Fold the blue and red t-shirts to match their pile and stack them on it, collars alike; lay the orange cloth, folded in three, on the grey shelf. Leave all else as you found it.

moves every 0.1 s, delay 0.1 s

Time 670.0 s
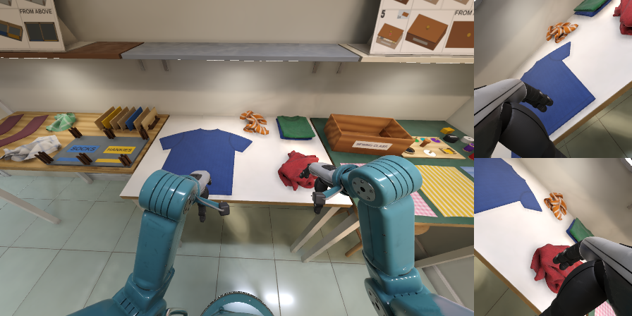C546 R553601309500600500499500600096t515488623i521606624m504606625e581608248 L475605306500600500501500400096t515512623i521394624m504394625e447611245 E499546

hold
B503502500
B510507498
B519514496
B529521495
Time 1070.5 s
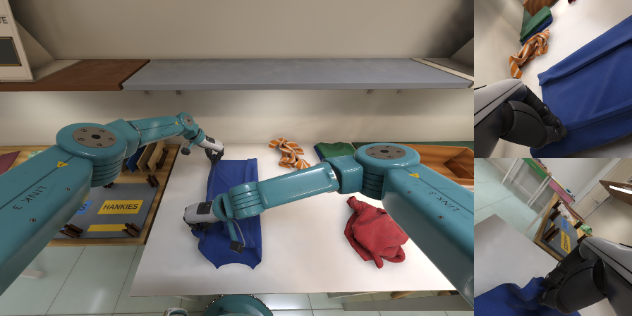C546 R472621292479598504404479517001t515535625i521550625m504552626e577561295 L477626363494600498404494472000t510455623i520458623m501448627e433550298 E499546

R514498500500500504500 L507497500
R507499500 L504498501500500501500
L502500500
hold
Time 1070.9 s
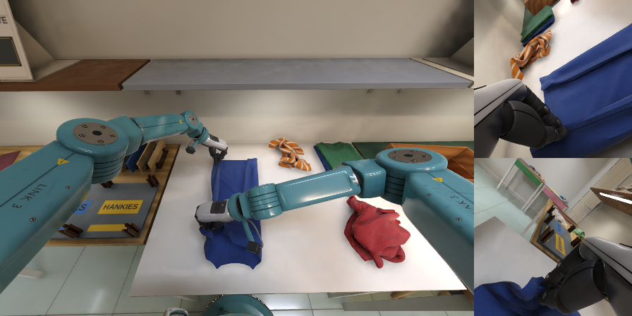C546 R477620292474597504405474516001t515535625i521550625m504552626e582562293 L480625363493600498405493471000t511454623i520458623m501448627e435549298 E499546

hold
hold
L500499500t507476489i499509495m504513493
Lt506496497i500494501m503498497
L500499500t505516501i501476503m502485500
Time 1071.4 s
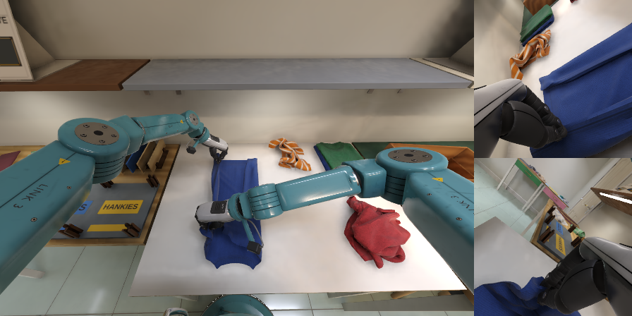C546 R477620292475597504405474516001t515535625i521550625m504552626e582562293 L480625363493600498405493471000t511454623i520457623m501447627e434549299 E499546

L500499500t504524501i501473502m502484498
Lt505528502m503485498
Lt502515500m502491498
L500501500t500505500i500496500m501496500
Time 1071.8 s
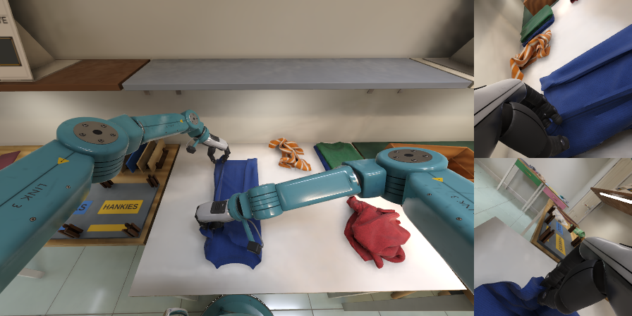C546 R477620292475597504405474516001t515535625i521550625m504552626e582562293 L480624363493600498405493471031t515477624i521431625m504430625e434549299 E499546

L500502500
L500504500500500499500m500501500
L500506500t500499500m500501500
L500508500501500499500
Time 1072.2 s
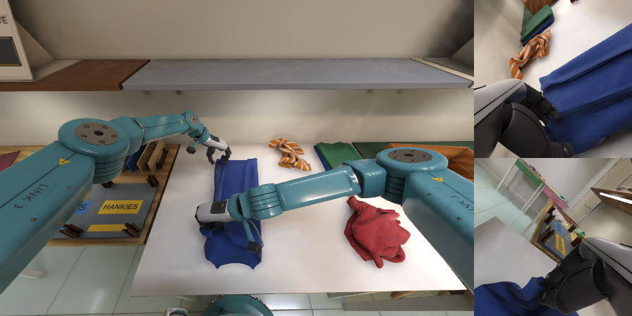C546 R477620292475597504405474516001t515535625i521550625m504552626e582562293 L480626363494600498405493471035t515479624i521429625m504428625e435551298 E499546

L500509500501500498500
L499509500
L499508500500500499500i500499500
L500505500500500499500
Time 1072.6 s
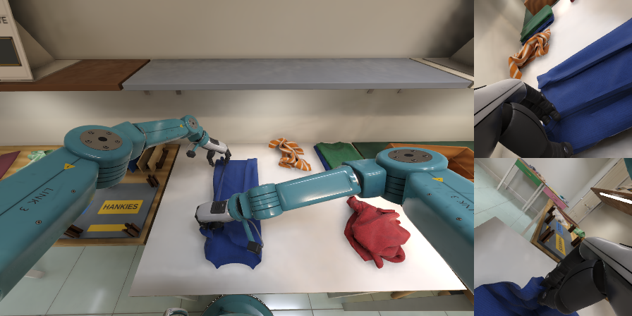C546 R477620292475597504405474516001t515535625i521550625m504552626e582562293 L480629363496600499405496471035t515478624i521429625m504428625e435554298 E499546

hold
L500500500
hold
Lm500501500
Lt500496500i500504500m500505500
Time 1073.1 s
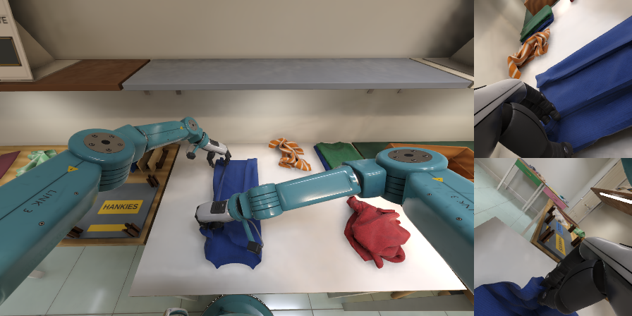C546 R477620292475597504405474516001t515535625i521550625m504552626e582562293 L480630363497600499404496471035t515478624i521429625m504428625e435554298 E499546

hold
Lt500496500i500504500m500505500
Lt500496500i500504500m500505500
Li500504500m500505500
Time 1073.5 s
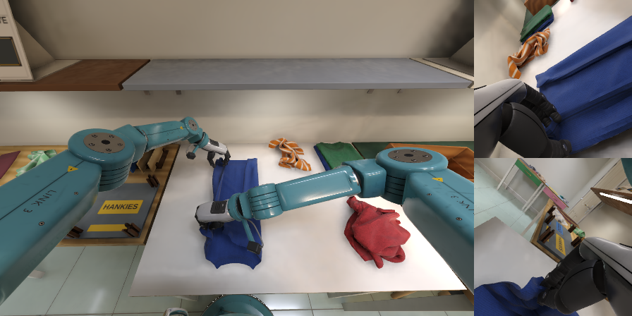C546 R477620292475597504405474516001t515535625i521550625m504552626e582562293 L480630363497600499405496471025t515474624i521434625m504434626e435554298 E499546

Lt500496500i500504500m500505500
Lt500496500i500504500m500506499
Lt500496500i500504500m500506499
Lt500496500i500504500m500505500
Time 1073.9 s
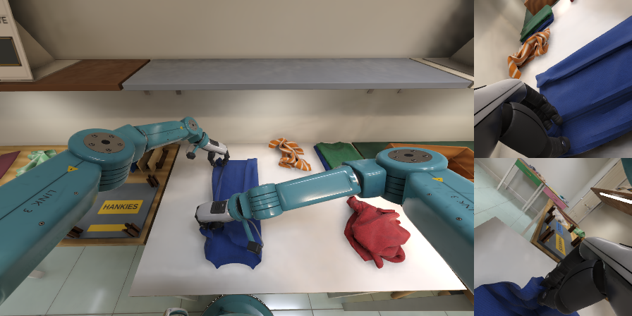C546 R477620292475597504405474516001t515535625i521550625m504552626e582562293 L480630363497600499405496471015t515469624i521439625m504441625e435554298 E499546

Lt500496500i500504500m500504500
Lt500496500i500504500m500504500
Lt500496500i500504500m500505500
Lt500496500i500504500m500505500
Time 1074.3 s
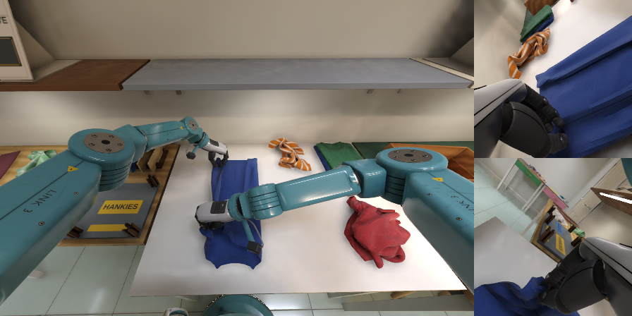C546 R477620292475597504405474516001t515535625i521550625m504552626e582562293 L480630363497600499405496471005t516465624i521444625m504446625e435554298 E499546

Lt500496500i500504500m500505500
Lt499496500i500504500m500505500
Lt499496500i500504500m500505500
Lt499495500i500504500
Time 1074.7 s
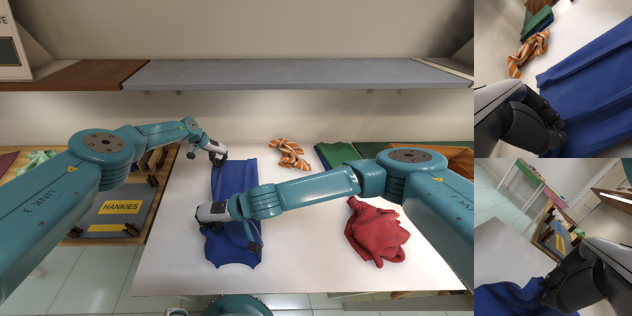C546 R477620292475597504405474516001t515535625i521550625m504552626e582562293 L480630363497600499405496471000t515462625i521448625m504450626e435554298 E499546

Lt500494500i500505499
Lt500492499
Lt500492499
Lt500489496i499505498m500506497
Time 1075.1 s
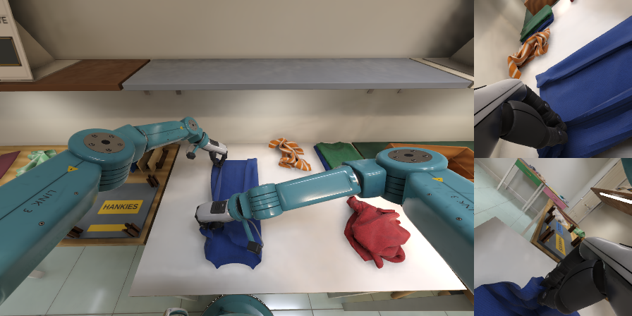C546 R477620292475597504405474516001t515535625i521550625m504552626e582562293 L480630363497600499405496471000t515461626i522451625m504450627e435554298 E499546

Lt502477490i498513494m501510494
Lt503467483i497520490m501514492
Lt503467483i497520490
hold
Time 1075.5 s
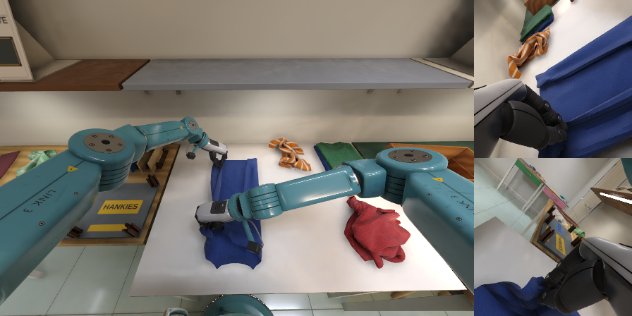C546 R477620292475597504405474516001t515535625i521550625m504552626e582562293 L480630363497600499405496471000t516458625i522452625m505450627e435554298 E499546

hold
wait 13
R504502500501500502500 L502499500
R508503500501500503500 L504498500500499501500
R511505500501500505500 L506497500500499502500
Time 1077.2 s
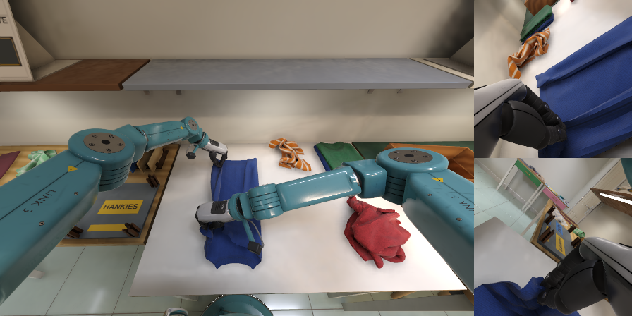C546 R478620292473596505405473516001t515535625i521550625m504552626e585563292 L480630363496600499405496470000t516458625i521451625m505450627e436554298 E499546

R512506500501500506500 L507497499499499503500
R513508500501500506500 L509499499499499502500
R513509500501500506500 L510500500499499501500
R512511500501500506500 L510503500500498501500
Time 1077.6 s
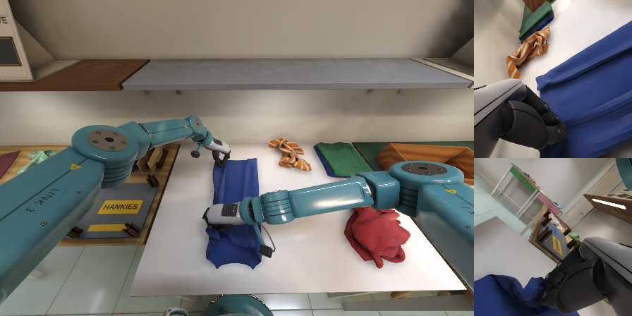C546 R483623292465594506408465516001t515535625i521550625m504553626e592568286 L483629363493600498405493469000t516458625i521451625m505450627e439553298 E499546

R511512500501500506500 L510504499500499501500
R509513500501500506500 L510506499500499502500
R507513500501500506500 L510507499499498502500
R505511500501500505500 L508507500
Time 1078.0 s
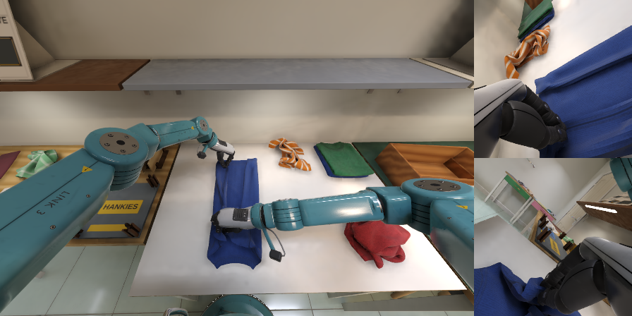C546 R487628292457590508411456515001t515535625i521550625m504553626e597574280 L488631362491600497406491467000t516458625i521451625m505450627e444555297 E499546

R503508500500500503500 L506505500
hold
L500501500
hold
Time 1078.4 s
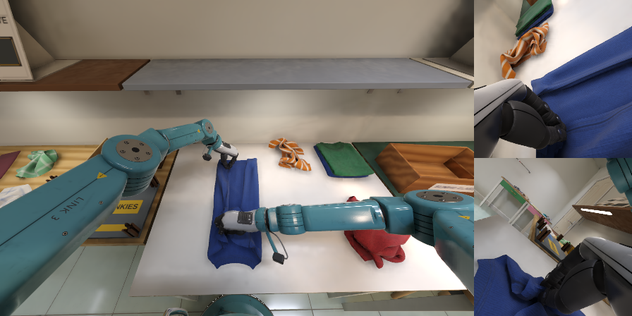C546 R488631292454588508413453515001t515535625i521550625m504553626e598576278 L490633362491599496406490466000t516458625i521451625m505450627e447557297 E499546

hold
hold
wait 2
R500501500t504531487i498481491m501490494 L501500501t503472486i498517491m500511493
Rt502515494i500498498m500501497 L502501501t501490494i500503497m499499497
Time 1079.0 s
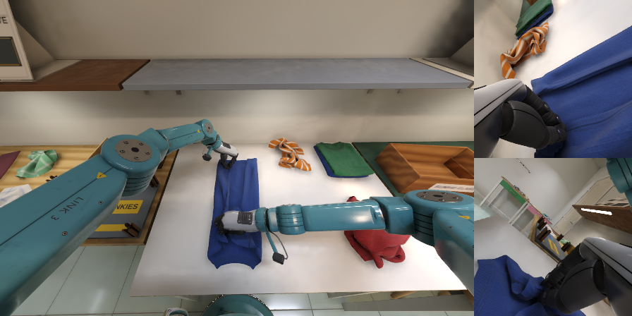C546 R488631292454588508413453515001t515535625i521550626m504553626e598576278 L489633362491599497406490466000t516458625i521451625m505450627e448557296 E499546

R500500500t500496498i500513500m500511498 L504502500t499512500i500487501m499486500
R499499500t500488500i500518500m500515499 L504501501500499499500t500516500i500481501m500483499
Rt500485500i499518499m500516500 L503500501501499498500t500522501i500483501m500483499e496504499
R499499500m500510501 L503500501501500497500t500513500i500488500m500490499e493503500
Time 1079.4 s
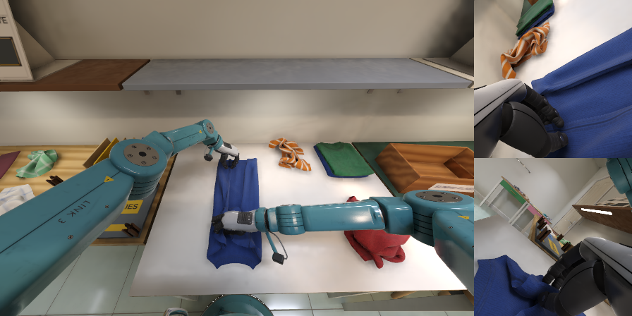C546 R487631292454588508413453515024t515527624i521566626m504567625e598576278 L491633363492600497407491465022t516471624i522435626m504434625e449560296 E499546

R499499500t500496500i500504499m500503500 L503500502501499498500t499505500m500496500e495502500
L504500502501498498500e497501500
R500498500i500498500 L504499501501498498500t500499500
R500498500 L503498501501498498500
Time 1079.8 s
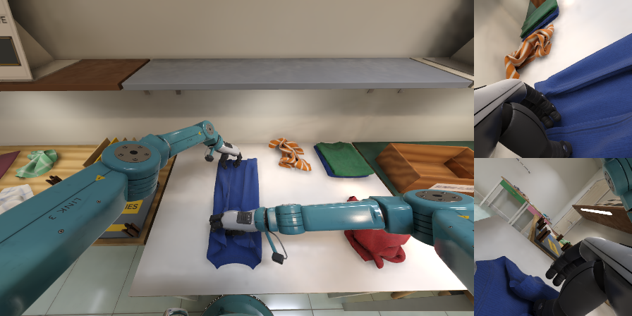C546 R487630292454588508413453515032t515523624i521571625m504570625e598576278 L493633363495600498407495463032t515476624i521430626m504430625e447560296 E499546

R500497500 L502497502501497497500
R501496500 L502495502502495496500
R502492500 L500491500501493497500
R504488500 L498485499501491499500
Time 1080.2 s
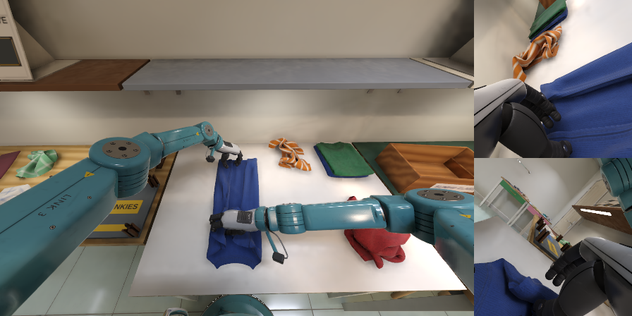C546 R488628292454588508413453515032t515523624i521570625m504570625e599574279 L493631364500600500410500457031t515476624i521430626m504430625e440557297 E499546

R507483500 L495479497500488500500
R511478500 L492475495500486500500
R515473500 L487472492500484500500
R518473500 L485474490499485499500
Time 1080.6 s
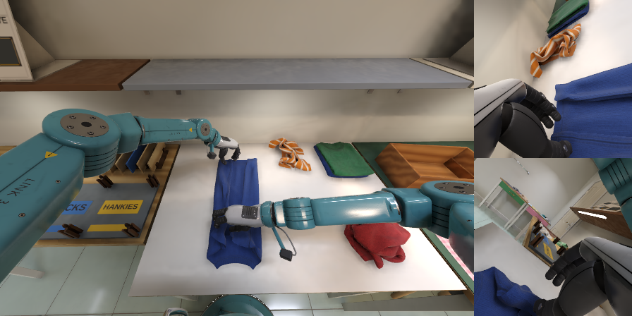C546 R492619292454588508413453515032t515523624i521570625m504570625e604567279 L490621362499600501420500439031t515476624i521430626m504430625e431539299 E499546

R512483500 L490484493499490499500
R504494500
hold
hold
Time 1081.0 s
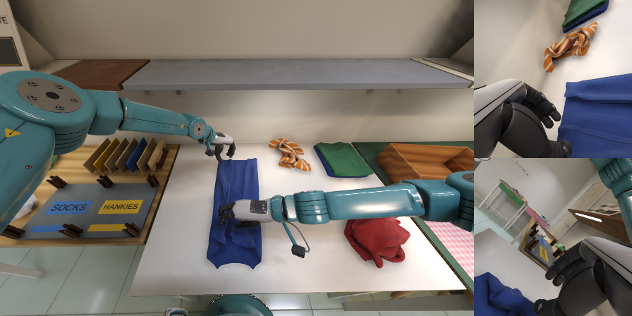C546 R495614292454588508413453515032t515523624i521570625m504570625e607562278 L487617360500600500426500433031t515476624i521430626m504430625e429531298 E499546

B499500500
B490500500
B475500500
B461500500
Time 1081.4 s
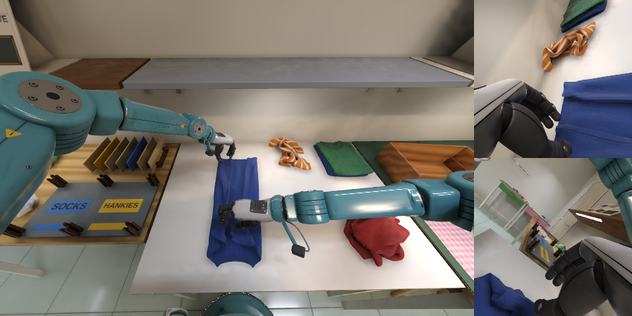C546 R495614292454588507413453515032t515523624i521570625m504570625e607562277 L487617360500600499426500433031t515476624i521430626m504430625e429531297 E499546

R500499497 B456500499
B461500499
B475500500
B491500500
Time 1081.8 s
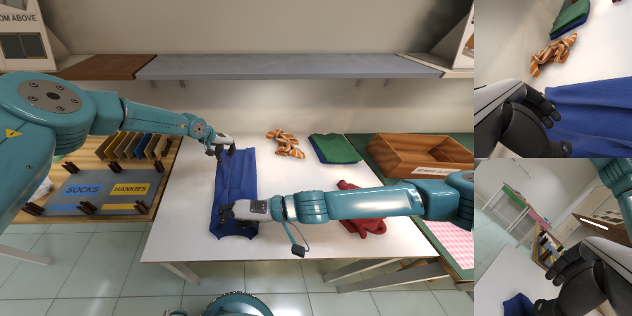C546 R495614293454588508413453515032t515523624i521570625m504570625e607562280 L487616361500600500426500433031t515476624i521430626m504430625e429532299 E499546

hold
hold
hold
hold
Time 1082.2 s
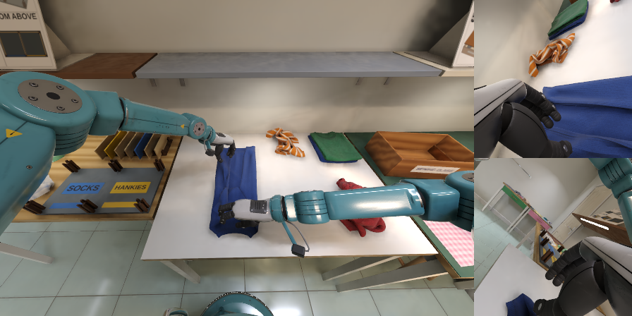C546 R495614292454588508413453515032t515523624i521570625m504570625e607562279 L487617360500600500426500433031t515476624i521430626m504430625e429531298 E499546

hold
hold
B502500500
B511500500
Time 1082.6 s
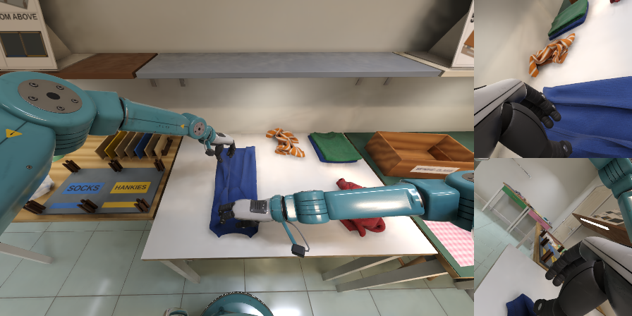C546 R495614292454588508413453515032t515523624i521570625m504570625e607562279 L487616360500600500426500433031t515476624i521430626m504430625e429531299 E499546

B523500500
B528500500
B521500500
hold
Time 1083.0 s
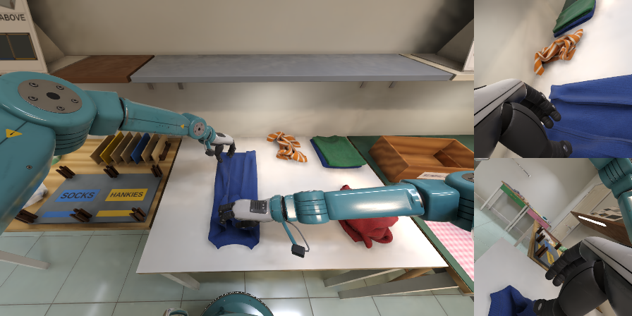C546 R495614292454588507413453515032t515523624i521570625m504570625e607562277 L487617360500600499426500433031t515476624i521430626m504430625e429531297 E499546

hold
hold
hold
hold
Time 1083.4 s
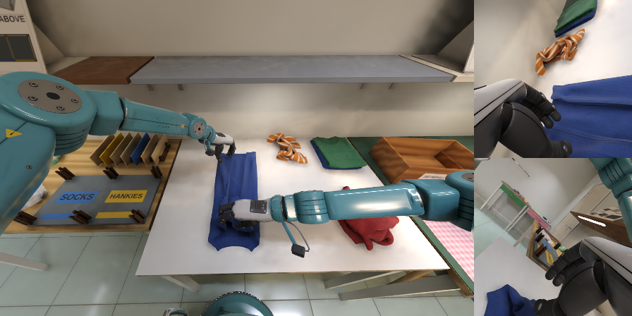C546 R495614292454588508413453515032t515523624i521570625m504570625e607562279 L487617360500600500426500433031t515476624i521430626m504430625e429531298 E499546

hold
R504497504500504499500t500498500i500503500m500502500 L499500502502499498500t500502500i500499500m500498500
R508495509500508498500t500496500i500505500m500504500 L498500505503498497500t500504500i500496500m500496500
R512493515499512497500 L497501507505498495500t500504500
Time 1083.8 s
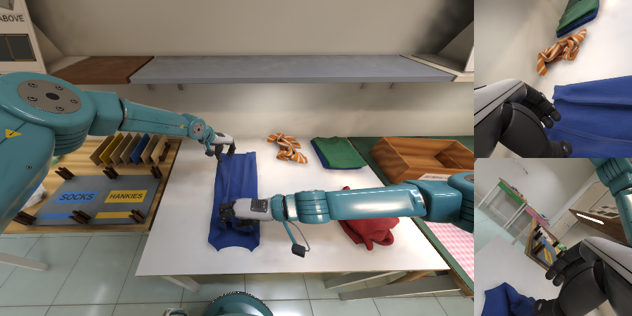C546 R497613294456589510413454520035t515522624i521572625m504572625e608563277 L487617361502600502427503432034t515477624i521429626m504428625e428532298 E499546

R514492520499515496500 L497500508506497494500
R515492524498517495500 L496501508506496494500
R515493526498517495500 L496501509506495494500
R514495529498516496500 L496502510506494494500
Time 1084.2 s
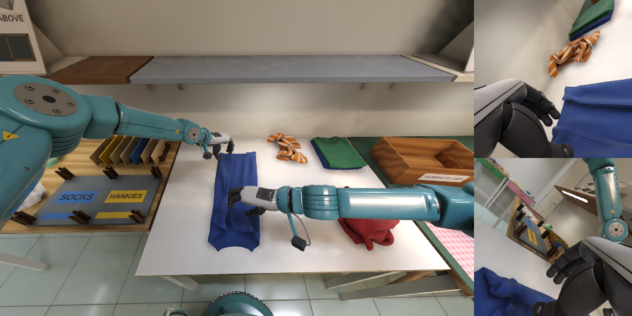C546 R503610304465592517418461541040t515519624i521574625m504574625e611564274 L486617365511599511432516428039t515480624i521426626m504426625e426532298 E499546

R513496532498516496500 L497502510505494495500
R513497535498516495500 L497502509504494497500
R512498537497516495500 L497502509503493498500
R511501540496516495500e488493514 L498501510502492499500e509501501
